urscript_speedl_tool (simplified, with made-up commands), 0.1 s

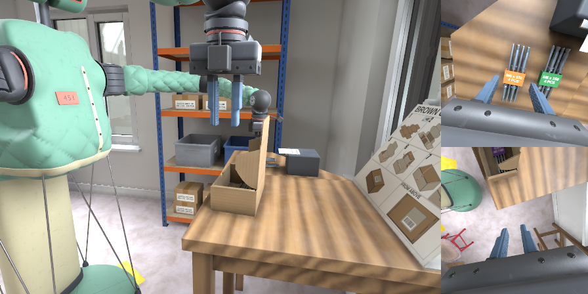R 8 52 418, 0 100 1, 96 0 -28, 26. L 167 258 1018, 0 100 0, -22 0 -98, 64. Base. Camera 1110, 0 24 97, 100 -1 0

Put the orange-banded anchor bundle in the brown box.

right: speedl(in_tool([0.006, 0.003, 0.001, 0.00, 0.00, 0.00]), a=5)
right: rq_move(195)
left: speedl(in_tool([0.000, -0.003, 0.113, 0.00, 0.00, 0.00]), a=5)
left: rq_move(108)
set_base([0.000, 0.000, 0.00])
